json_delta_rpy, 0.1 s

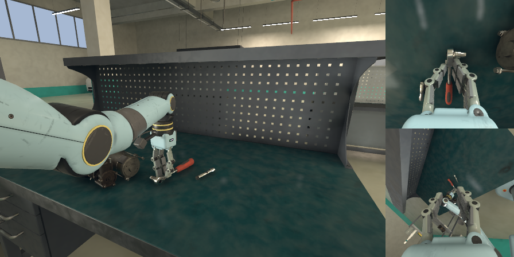R 687 -26 511, 31 40 -86, -67 -55 -50, 34. L 637 372 26, -1 -1 -100, 18 98 -1, 14. Head 26 16. Camera 158 40 338, 87 42 -27, 44 -90 0

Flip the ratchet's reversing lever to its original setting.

{"right": {"position": {"x": -1.8, "y": -1.2, "z": 0.3}}, "left": {"position": {"x": 0.1, "y": 0.0, "z": -1.1}, "grip": 0.12}}
